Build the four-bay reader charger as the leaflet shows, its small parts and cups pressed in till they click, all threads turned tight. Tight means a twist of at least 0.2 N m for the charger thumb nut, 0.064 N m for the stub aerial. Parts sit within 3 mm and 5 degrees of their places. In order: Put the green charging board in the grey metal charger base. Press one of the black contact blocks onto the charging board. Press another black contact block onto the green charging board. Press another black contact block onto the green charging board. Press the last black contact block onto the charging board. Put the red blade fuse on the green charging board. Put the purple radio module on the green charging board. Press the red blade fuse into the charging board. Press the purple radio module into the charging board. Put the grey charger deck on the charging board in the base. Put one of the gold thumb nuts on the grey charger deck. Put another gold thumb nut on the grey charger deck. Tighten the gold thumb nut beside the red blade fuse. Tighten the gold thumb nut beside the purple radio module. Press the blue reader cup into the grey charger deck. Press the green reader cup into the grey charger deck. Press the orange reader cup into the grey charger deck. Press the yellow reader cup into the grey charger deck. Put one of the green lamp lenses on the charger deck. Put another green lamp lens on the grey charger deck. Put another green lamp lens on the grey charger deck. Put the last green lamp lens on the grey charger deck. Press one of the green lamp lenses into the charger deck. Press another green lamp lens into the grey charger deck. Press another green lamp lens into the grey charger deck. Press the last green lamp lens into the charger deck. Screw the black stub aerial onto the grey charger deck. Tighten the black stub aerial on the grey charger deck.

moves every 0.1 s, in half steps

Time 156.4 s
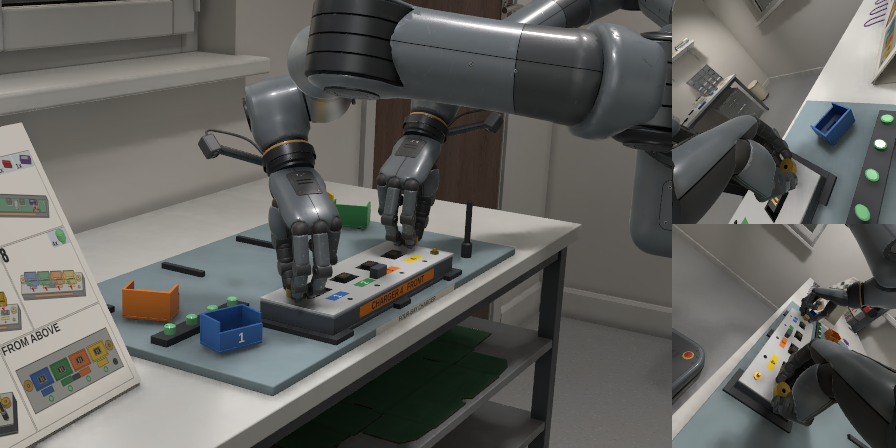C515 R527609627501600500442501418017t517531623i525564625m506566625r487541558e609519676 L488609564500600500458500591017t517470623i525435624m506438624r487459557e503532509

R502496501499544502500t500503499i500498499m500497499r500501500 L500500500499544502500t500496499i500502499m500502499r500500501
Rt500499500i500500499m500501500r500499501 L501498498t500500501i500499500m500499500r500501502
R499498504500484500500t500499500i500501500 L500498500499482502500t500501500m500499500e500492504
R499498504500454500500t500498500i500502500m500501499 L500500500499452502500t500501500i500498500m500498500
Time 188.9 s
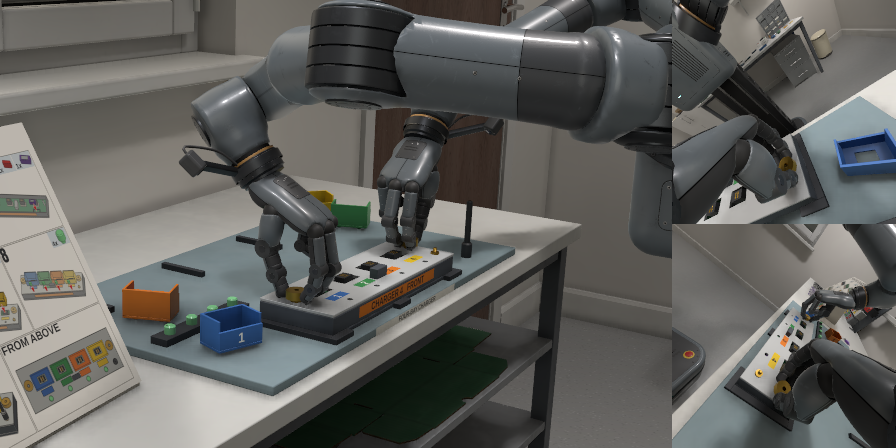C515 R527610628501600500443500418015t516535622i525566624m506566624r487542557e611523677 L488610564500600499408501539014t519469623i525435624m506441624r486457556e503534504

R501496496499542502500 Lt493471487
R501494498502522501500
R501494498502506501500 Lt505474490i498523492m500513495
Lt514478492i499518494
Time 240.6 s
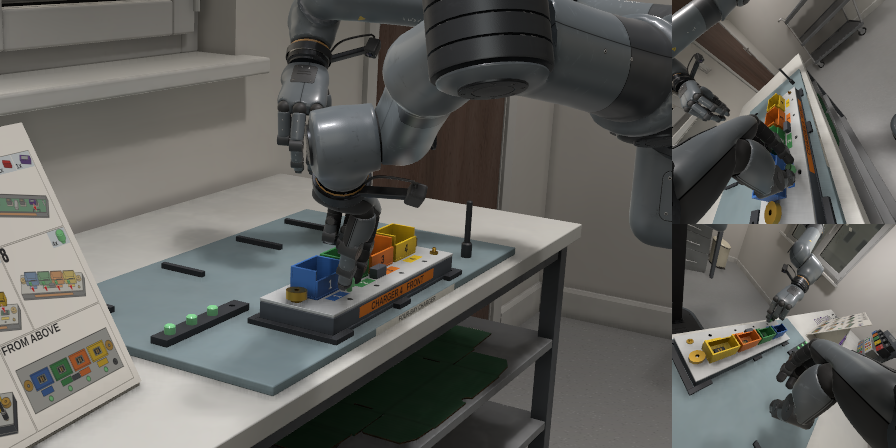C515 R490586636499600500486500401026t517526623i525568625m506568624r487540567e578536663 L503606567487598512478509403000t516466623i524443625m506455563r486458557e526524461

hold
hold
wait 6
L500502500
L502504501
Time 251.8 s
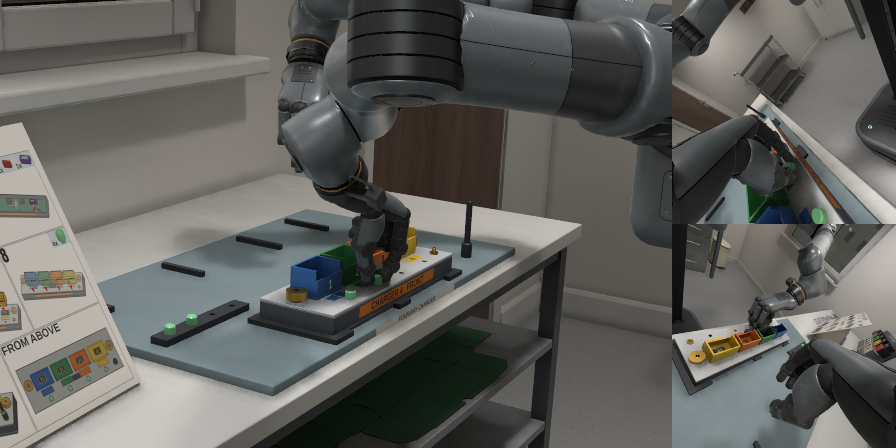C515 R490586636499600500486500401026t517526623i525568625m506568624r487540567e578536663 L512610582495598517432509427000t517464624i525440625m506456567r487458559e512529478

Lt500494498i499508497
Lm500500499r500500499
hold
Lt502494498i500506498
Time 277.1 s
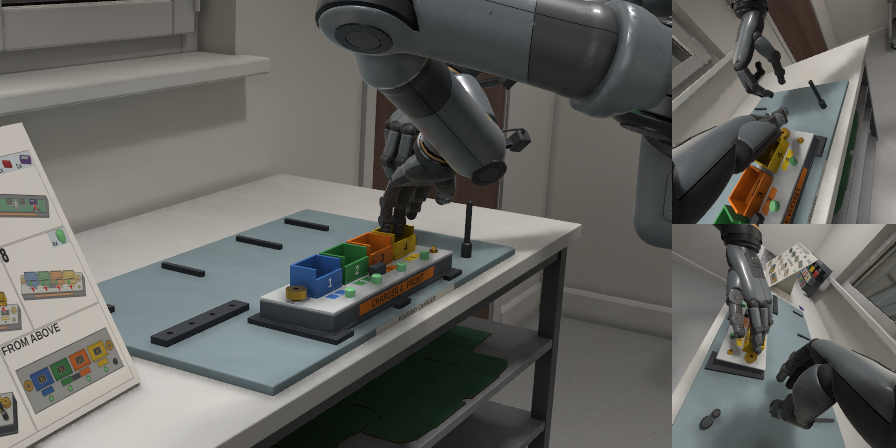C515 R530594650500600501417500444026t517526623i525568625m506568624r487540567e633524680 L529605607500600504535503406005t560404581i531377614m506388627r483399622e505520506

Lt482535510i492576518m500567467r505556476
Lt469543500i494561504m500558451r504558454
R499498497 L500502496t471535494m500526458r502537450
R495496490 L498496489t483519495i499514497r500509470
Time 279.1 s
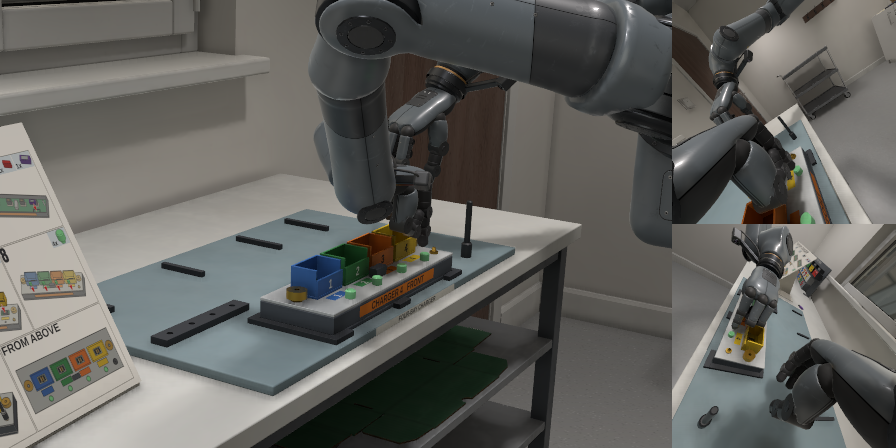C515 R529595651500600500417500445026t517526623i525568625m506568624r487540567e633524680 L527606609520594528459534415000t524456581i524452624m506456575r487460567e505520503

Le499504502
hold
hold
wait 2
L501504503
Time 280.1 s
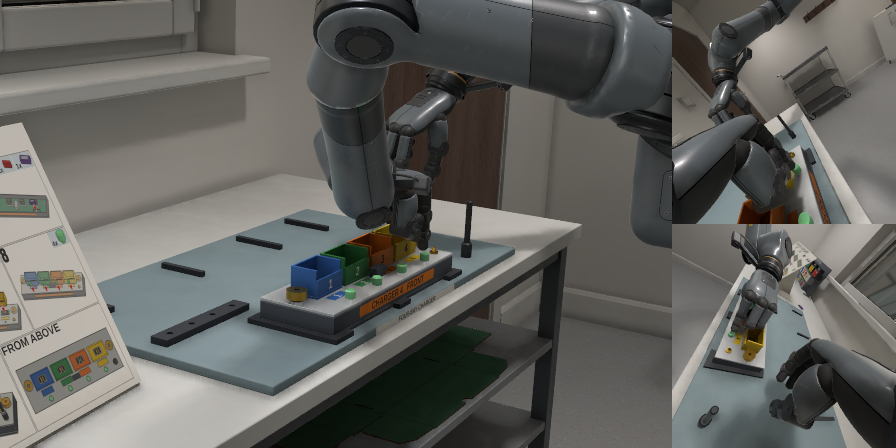C515 R529595651500600500417500445026t517526623i525568625m506568624r487540567e633524680 L527607610521594528459534415000t524456581i524452624m506456575r487460567e505523503

L500506500
L500508500
L500510500
L500512500
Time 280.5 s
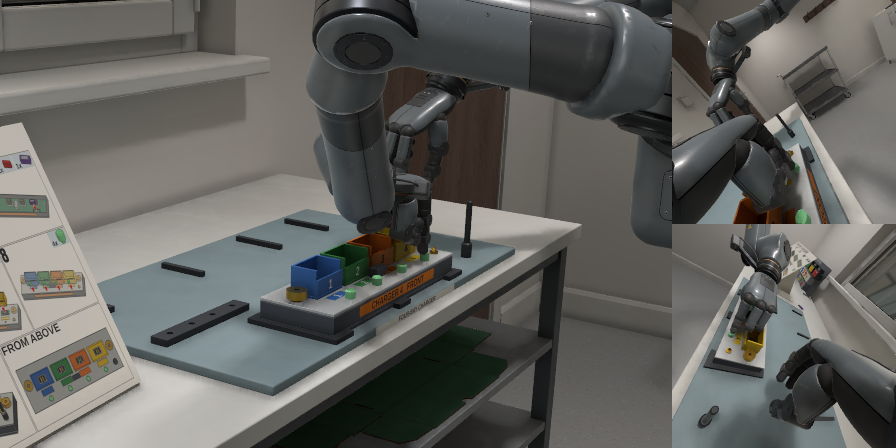C515 R529595651500600500417500445026t517526623i525568625m506568624r487540567e633524680 L527609610521594528459534416000t524456581i524452624m506456575r487460567e505524503

L500516500i500501500
L500520500
L500524500
L500528500
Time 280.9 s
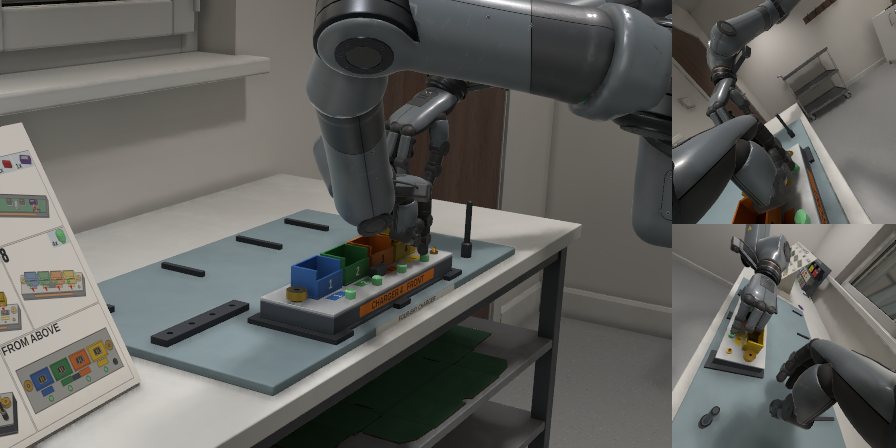C515 R529595651500600500417500445026t517526623i525568625m506568624r487540567e633524680 L527609610521593529459535416000t524456580i523453624m506456575r487460567e504525503

L498532499i500501500
L498532499497500501500
hold
hold
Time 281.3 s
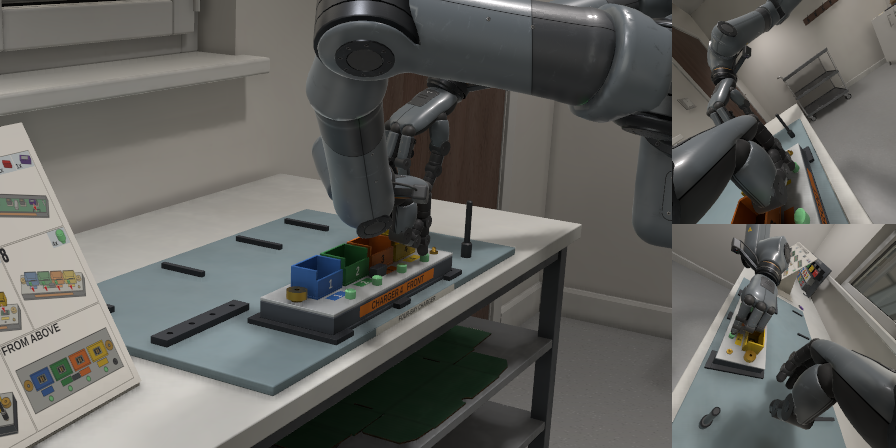C515 R530595651499600500417500445026t517526623i525568625m506568624r487540567e633524680 L527609610522593529459536416000t524456581i523453624m506456575r487460567e504526503

L500524500
L500516500i500501500
L500508500
L500500500
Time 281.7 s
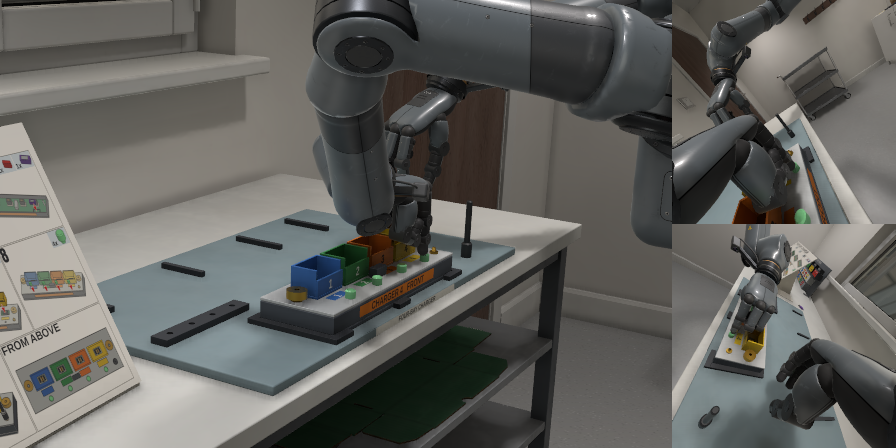C515 R529595651500600500417500445026t517526623i525568625m506568624r487540567e633524680 L527609610521594528459535416000t524456580i524452624m506456575r487460567e504525503

L501492498
L498482495
L487476478
L476476457
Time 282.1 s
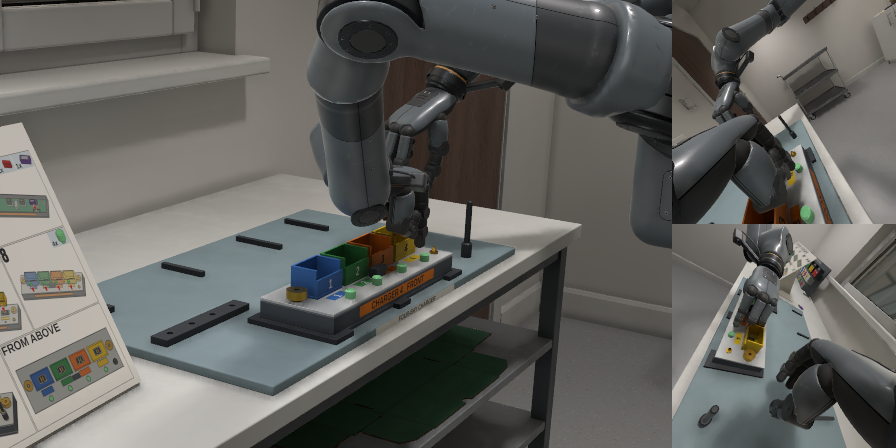C515 R529595651500600500417500445026t517526623i525568625m506568624r487540567e633524680 L525605607521594528459534416000t524456580i523453624m506456575r487460567e505521501

R500500500 L468488443500498500500
L467504441e515484461
L475514459
L488516481
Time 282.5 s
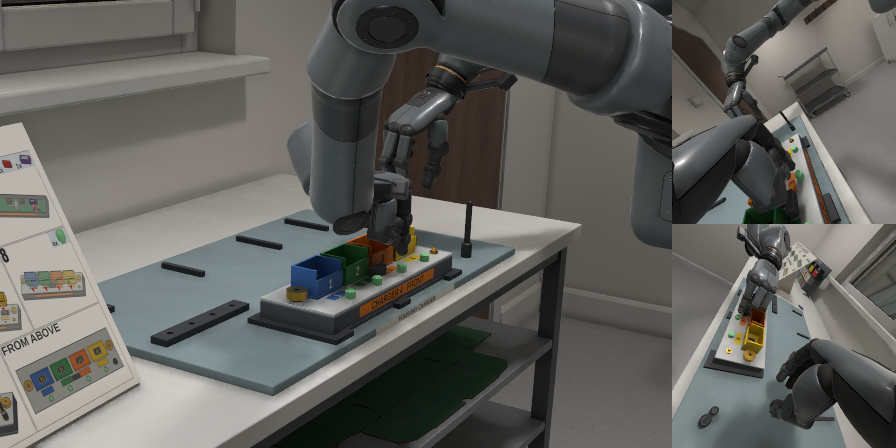C515 R529595651500600500417500445026t517526623i525568625m506568624r487540567e633524680 L519606596520594528460535415000t524456580i523453624m506456575r487460567e508518493

L496512494
L498508499
L500508500
L500508500
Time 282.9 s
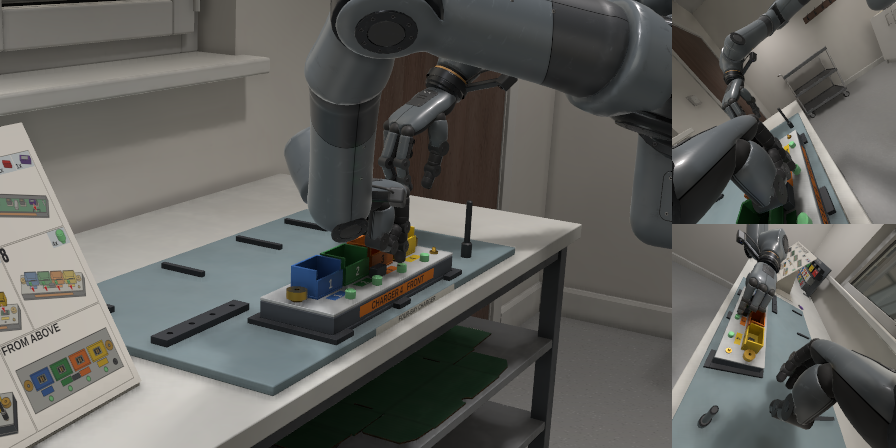C515 R529595651500600500417500445026t517526623i525568625m506568624r487540567e633524680 L519608596520594528460534415000t524456580i523453624m506456575r487460567e508519493

L500508500
L500510500
L500512500
L500516500
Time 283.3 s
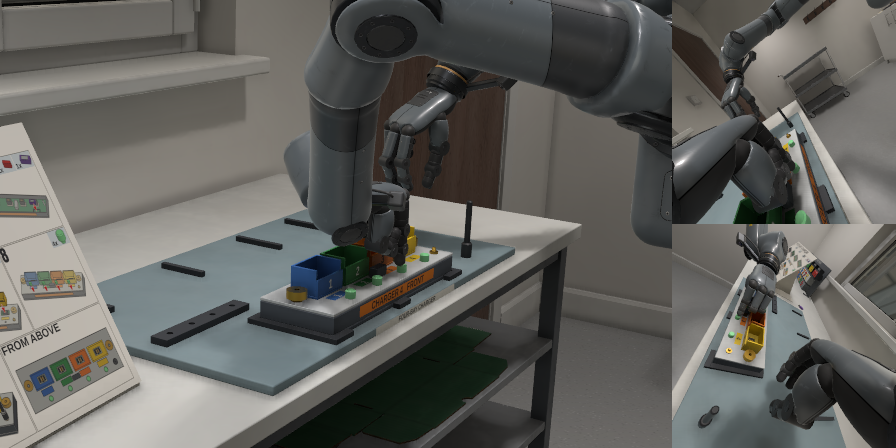C515 R529595651500600500417500445026t517526623i525568625m506568624r487540567e633524680 L519609596521594528459535415000t524456580i523453624m506456575r487460567e508520493

L500520500
L500524500
L501530498i500499500
L501532498
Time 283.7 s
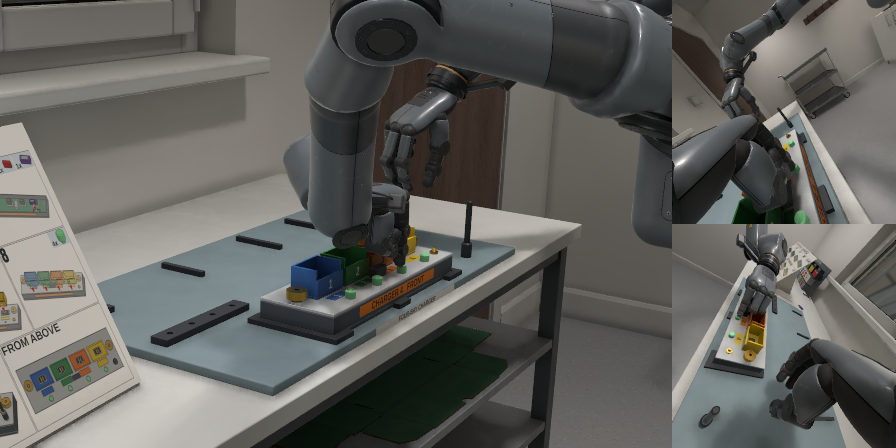C515 R530595651499600500417500445026t517526623i525568625m506568624r487540567e633524680 L519609596521593529460535416000t524456580i523453623m506456575r487460567e507521493

L501532498497498501500i500500501
Li500498501
Li500499500
L500532500
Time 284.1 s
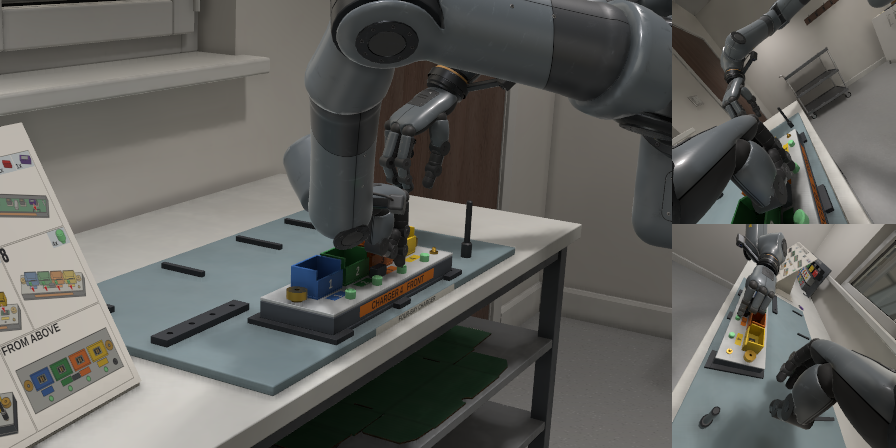C515 R530595651499600500417500445026t517526623i525568625m506568624r487540567e633524680 L519609596521593530460536416000t524456580i523453624m506456575r487460567e507521493

L500530500
L500524500i500497501
L501516498i500496502
L501508498
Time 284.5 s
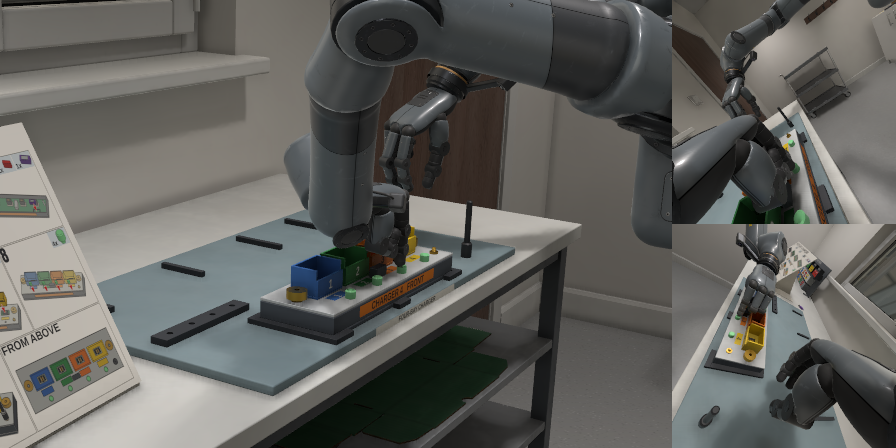C515 R529595651500600500417500445026t517526623i525568625m506568624r487540567e633524680 L518609595521593529460535415000t524456580i524452624m506456575r487460567e508521493

L500500500i500498501
L502492501i500502499
L500486500i500502499
L495476490
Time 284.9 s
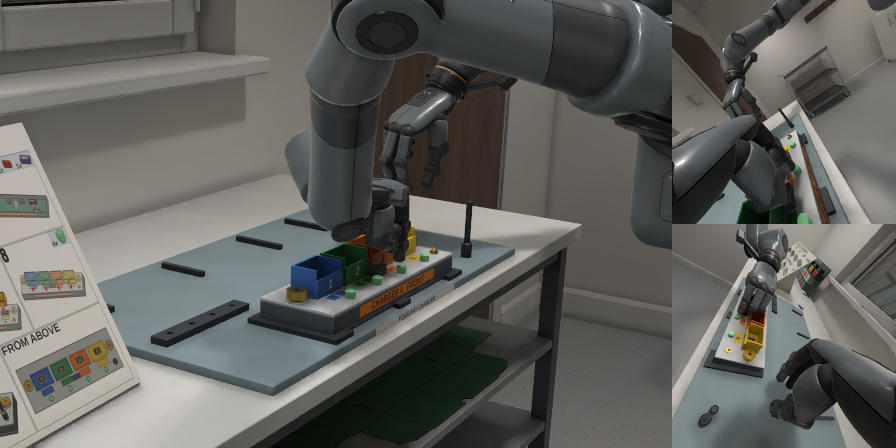C515 R529595651500600500417500445026t517526623i525568625m506568624r487540567e633524680 L518607595520594528460534415000t524456580i523453623m506456575r487460567e508519492

L488470476i500501500
L477476459i500500501e517492460
L472488449500498500500e518510447
L470504448e516518452
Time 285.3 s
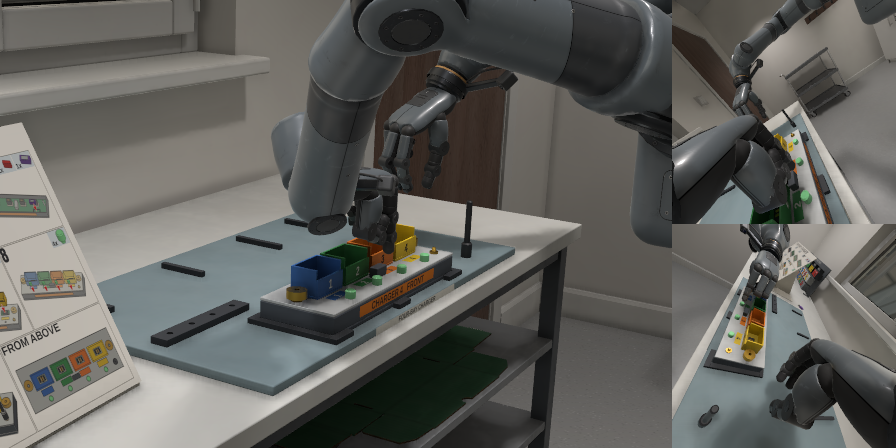C515 R529595651500600500417500445026t517526623i525568625m506568624r487540567e633524680 L513602586520594529461534415000t524456580i524452624m506456575r487460567e512518484

L474514456e511518466
L485516473e505516481
L493510489e501512492
L499506497
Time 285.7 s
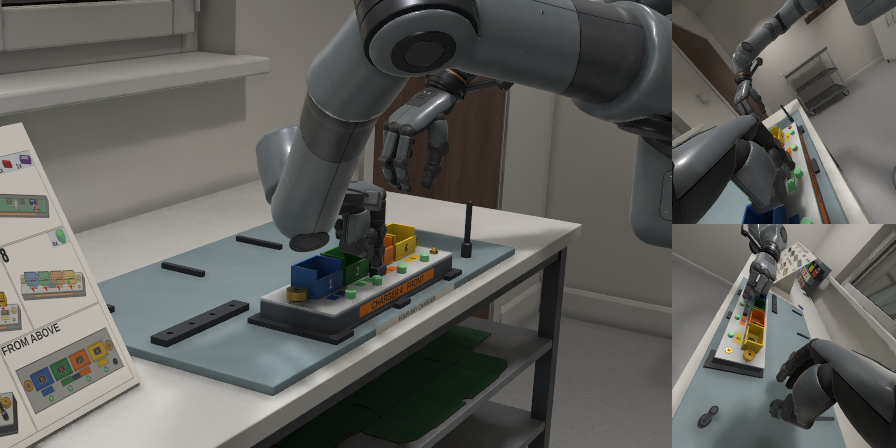C515 R529595651500600500417500445026t517526623i525568625m506568624r487540567e633524680 L510605581520594528461534415000t524456580i524453624m506456575r487460567e513521479

L500502500
hold
hold
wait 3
Re503512499 L499504497e504510495
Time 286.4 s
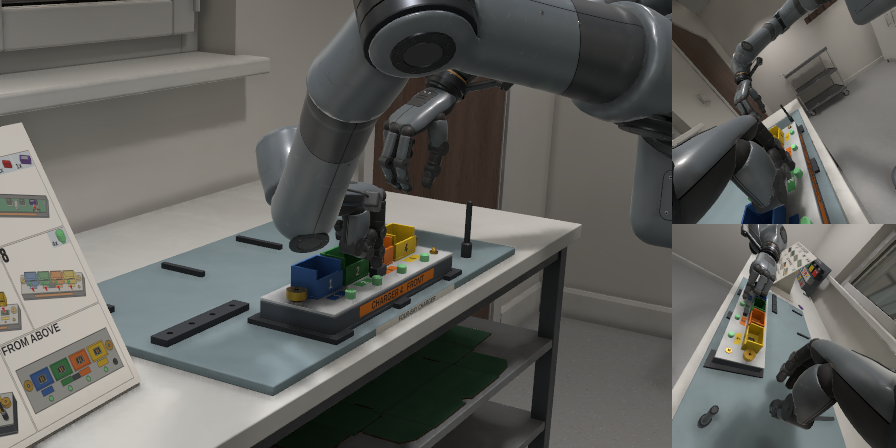C515 R529595651500600500417500445026t517526623i525568625m506568624r487540567e633524680 L510605581520594528461534415000t524456580i524453624m506456575r487460567e513521479

L496506494
L498506495
L498504499
L500508500
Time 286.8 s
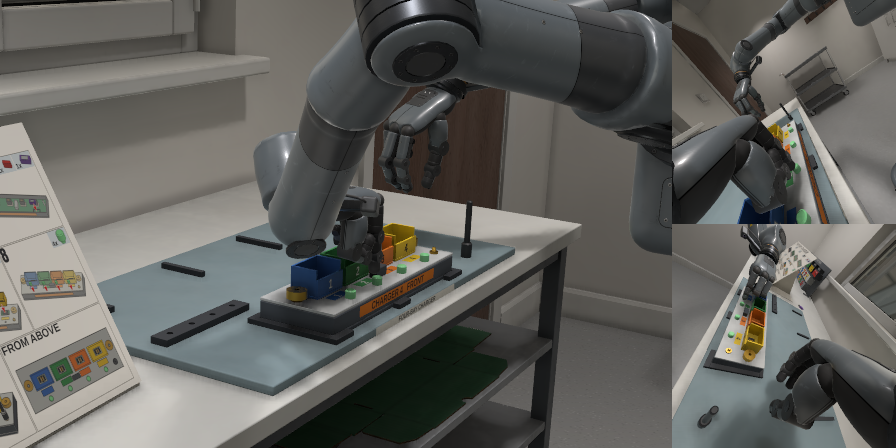C515 R529595651500600500417500445026t517526623i525568625m506568624r487540567e633526680 L510607580520594528461534415000t524456580i524453624m506456575r487460567e514523478

L500508500
L500510500
L500510500
L500510500
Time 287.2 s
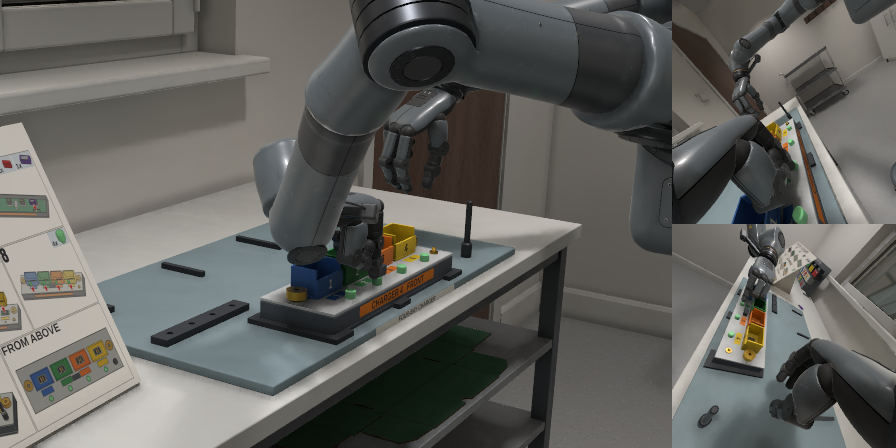C515 R529595651500600500417500445026t517526623i525568625m506568624r487540567e633526680 L510609580520594529461534415000t524456580i523453624m506456575r487460567e513524479

L500512500
L500516500
L500520500
L500524500
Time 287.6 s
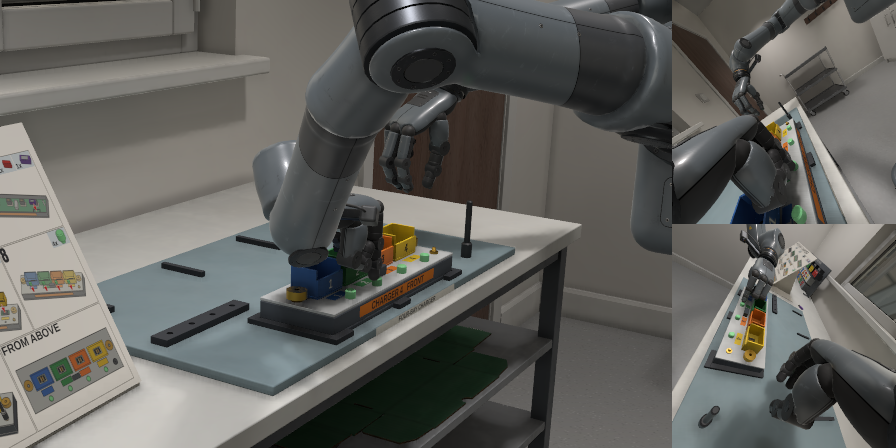C515 R529595651500600500417500445026t517526623i525568625m506568624r487540567e633526680 L510609580520593529461535415000t524456581i523453624m506456575r487460567e513525479

L500528500
hold
Li500499500
hold
Li500500501
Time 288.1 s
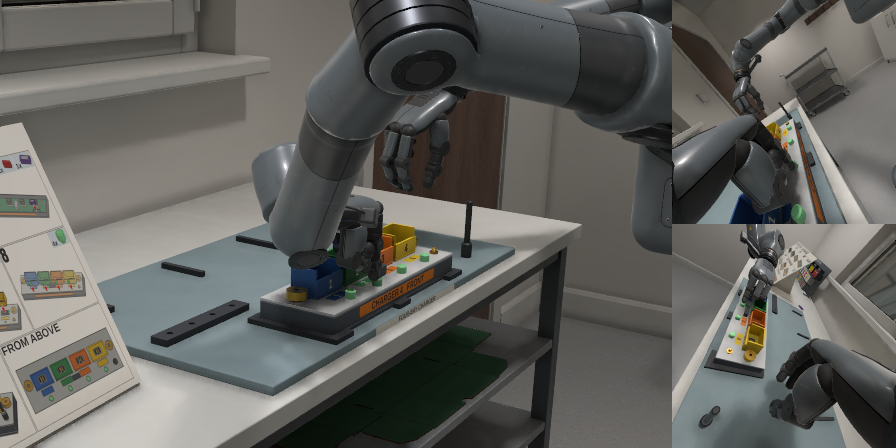C515 R530595651499600500417500445026t517526623i525568625m506568624r487540567e633526680 L510609580521593529461535415000t524457581i523453624m506456575r487460567e513525479

Lt500499500
L500520500
L500514500i500499500
L500506500i500497501
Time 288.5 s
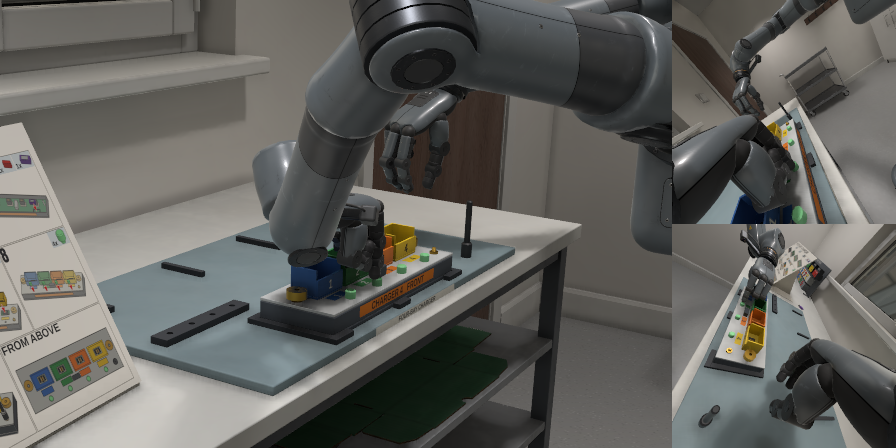C515 R529595651500600500417500445026t517526623i525568625m506568624r487540567e633526680 L510609580520594529461535415000t524456581i524452624m506456575r487460567e513525479

L500500500
L500490500i500502500
L498482495
L488474476e515494476
